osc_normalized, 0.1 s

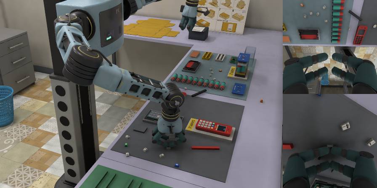R 461 -245 803, -5 11 -99, -91 -41 0, 3, tips 19 -9 109, 19 10 109, -19 7 108, -19 -7 108. L 350 338 1050, -12 0 -99, 0 -100 0, 7, tips 19 12 109, 19 -12 109, -19 -12 109, -19 12 109. Base. Camera 713 -1099 1492, -34 81 -48, 92 39 0

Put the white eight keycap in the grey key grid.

[0.000, 0.001, 0.029, 0.000, 0.000, 0.000, 1.00, 0.000, 0.000, 0.000, 0.000, 0.000, 0.000, 0.000, 0.000, 0.000, 0.000, 0.000, 0.000, 0.000, 0.000, 0.000, 0.000, 0.000, 0.000, 0.87, 0.000, 0.000, 0.000, 0.000, 0.000, 0.000, 0.000, 0.000, 0.000, 0.000, 0.000, 0.000, 0.000, 0.000, 0.000]
